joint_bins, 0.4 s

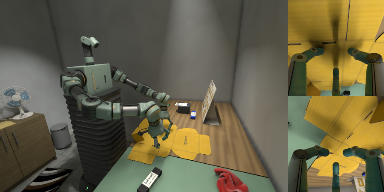R joints 72 29 -84 67 112 -82 -40, 608 -152 79, 5 29 -95, -15 95 28, 38, tips 0 -27 133, 23 14 133, -23 13 133. L joints 54 17 -60 71 93 -102 -76, 562 79 21, 1 -20 -98, 87 49 -10, 70, tips 0 43 146, 37 -23 145, -37 -21 145. Torso joints 407. Base. Camera 836 -792 561, -41 87 -28, 91 41 -7

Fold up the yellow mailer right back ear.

120 116 128 103 108 142 122 67 128 128 128 128 128 128 128 128 128 128 128 128 128 128 128 128 157 128 128 128 128 129 128 128 128 128 128 128 128 128
